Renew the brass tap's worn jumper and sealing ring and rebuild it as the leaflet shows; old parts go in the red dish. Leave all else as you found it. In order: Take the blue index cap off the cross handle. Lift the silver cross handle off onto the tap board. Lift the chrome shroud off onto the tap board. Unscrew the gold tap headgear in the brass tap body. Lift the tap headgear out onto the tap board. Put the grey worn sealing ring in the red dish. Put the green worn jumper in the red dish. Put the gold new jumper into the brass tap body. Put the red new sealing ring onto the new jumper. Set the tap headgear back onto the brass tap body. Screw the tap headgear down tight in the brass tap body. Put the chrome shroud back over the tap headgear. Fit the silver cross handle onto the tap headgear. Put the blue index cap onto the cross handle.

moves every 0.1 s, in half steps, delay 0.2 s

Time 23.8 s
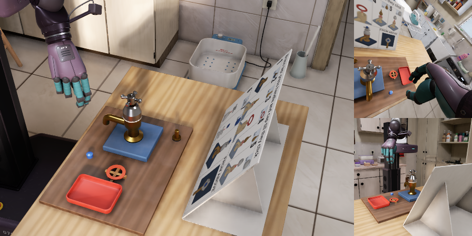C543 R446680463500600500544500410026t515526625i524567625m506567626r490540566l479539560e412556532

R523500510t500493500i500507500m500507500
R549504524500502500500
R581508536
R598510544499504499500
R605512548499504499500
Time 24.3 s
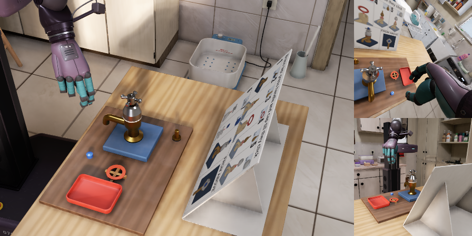C543 R449680464500600500544500410036t515521625i524572626m506573626r490540566l479539560e415557534

R605514548499504499500
R588516540500504500500
R566518531
R538514518
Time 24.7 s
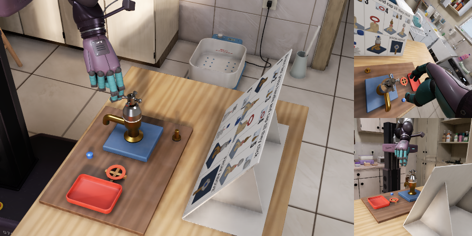C543 R467682472500600500542500409040t515519625i524574625m506574626r490540566l479539560e428562545

hold
R504502501
hold
hold
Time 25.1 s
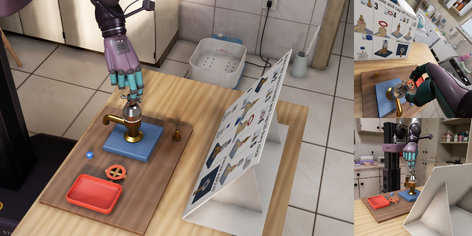C543 R476685476500600500541500409040t515519625i524574625m506574626r490540566l479539560e435566550

R497518500
R497534500
R499546499
R499544499
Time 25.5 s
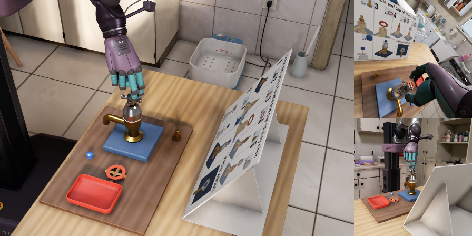C543 R476686476500600500541500409040t515519625i524574625m506574626r490540566l479539560e435566550

R499530499
R497516500
hold
Rt500506500i500495500m500494500
